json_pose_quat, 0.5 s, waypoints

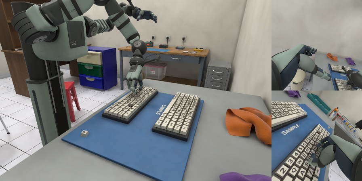R 483 -146 43, 20 -5 -98, -26 -97 0, 14, tips 14 21 91, 14 58 91, 6 37 62, -8 34 55. L 446 223 343, 22 -88 -42, -98 -20 -9, 81, tips 13 10 103, 18 -89 104, 3 -89 105, -11 -90 102. Base. Camera 620 -776 311, -21 90 -37, 97 23 0
{"right": {"position": [0.483, -0.146, 0.043], "rotation": [0.011, 0.986, -0.131, 0.101], "gripper": 0.014, "thumb": [0.014, 0.021, 0.091], "index": [0.014, 0.058, 0.091], "middle": [0.006, 0.037, 0.062], "ring": [-0.008, 0.034, 0.055]}, "left": {"position": [0.446, 0.223, 0.343], "rotation": [0.308, 0.637, -0.552, 0.441], "gripper": 0.081, "thumb": [0.013, 0.010, 0.103], "index": [0.018, -0.089, 0.104], "middle": [0.003, -0.089, 0.105], "ring": [-0.011, -0.090, 0.102]}, "base": [0.000, 0.000, 0.000]}

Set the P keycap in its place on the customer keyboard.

{"right": {"position": [0.455, -0.216, 0.067], "rotation": [0.011, 0.987, -0.094, 0.133]}, "left": {"rotation": [0.307, 0.637, -0.553, 0.441]}}
